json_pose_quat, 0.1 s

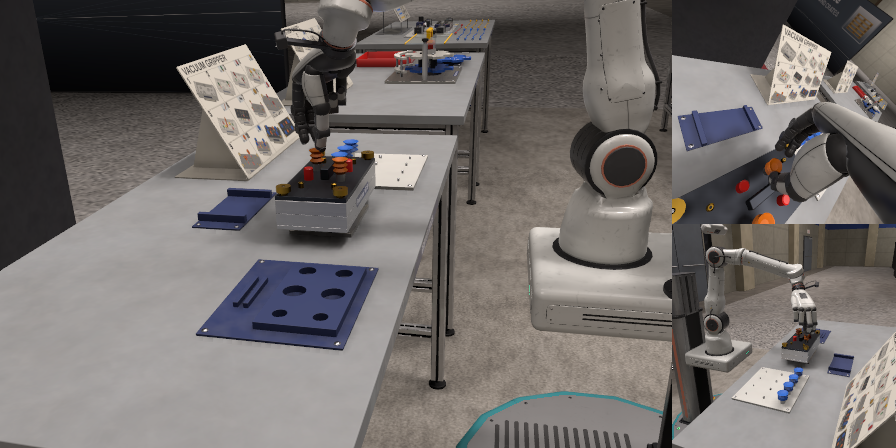R 599 -16 151, 1 -2 -100, 57 -82 2, 37, tips 21 37 177, 34 96 178, 9 96 177, -14 57 92, -31 57 81. Base. Camera 251 1203 468, 23 -90 -37, -97 -23 -4
{"arm": {"position": [0.599, -0.016, 0.151], "rotation": [0.012, 0.955, 0.296, 0.003], "gripper": 0.037, "thumb": [0.021, 0.037, 0.177], "index": [0.034, 0.096, 0.178], "middle": [0.009, 0.096, 0.177], "ring": [-0.014, 0.057, 0.092], "little": [-0.031, 0.057, 0.081]}, "base": [0.000, 0.000, 0.000]}

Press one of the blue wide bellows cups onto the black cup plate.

{"arm": {"position": [0.601, -0.040, 0.164], "rotation": [0.012, 0.947, 0.320, 0.002], "gripper": 0.045, "thumb": [0.022, 0.033, 0.176], "index": [0.034, 0.100, 0.178], "middle": [0.009, 0.100, 0.177], "ring": [-0.014, 0.057, 0.094], "little": [-0.030, 0.057, 0.083]}}
